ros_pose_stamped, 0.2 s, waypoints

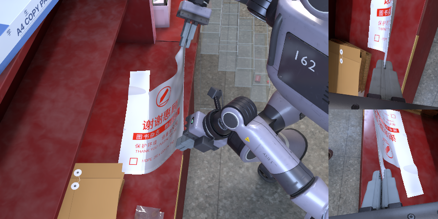R 182 -444 152, 67 32 -67, 70 -59 41, 6. L 426 -151 152, 35 -52 -78, -55 55 -62, 2. Camera 757 307 968, -34 -54 -77, -80 60 -7
right_pose: {position: {x: 0.1819, y: -0.4443, z: 0.1516}, orientation: {x: 0.794, y: 0.453, z: 0.403, w: 0.027}}
right_gripper: {position: 0.0058}
left_pose: {position: {x: 0.4257, y: -0.1510, z: 0.1518}, orientation: {x: -0.344, y: 0.878, z: -0.324, w: 0.075}}
left_gripper: {position: 0.0015}

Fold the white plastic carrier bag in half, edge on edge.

right_pose: {position: {x: 0.1818, y: -0.4445, z: 0.1517}, orientation: {x: 0.794, y: 0.453, z: 0.403, w: 0.027}}
right_gripper: {position: 0.0000}
left_pose: {position: {x: 0.4258, y: -0.1509, z: 0.1518}, orientation: {x: -0.344, y: 0.878, z: -0.323, w: 0.075}}
left_gripper: {position: 0.0000}
